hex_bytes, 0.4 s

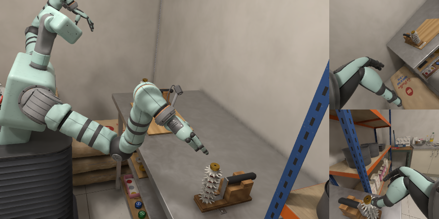R 146 377 588, 73 66 20, 28 -1 -96, 36, tips 13 6 104, 13 73 105, 5 36 63. L -445 245 1482, 0 100 0, -92 0 -38, 81, tips 13 10 103, 18 -89 104, 3 -89 105. Base. Camera 619, 5 43 90, 99 -11 0

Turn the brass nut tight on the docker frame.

8097FB7D780D7D88028DD800800800800800800800800800800800800800800800000800800800800800800800800800800800800
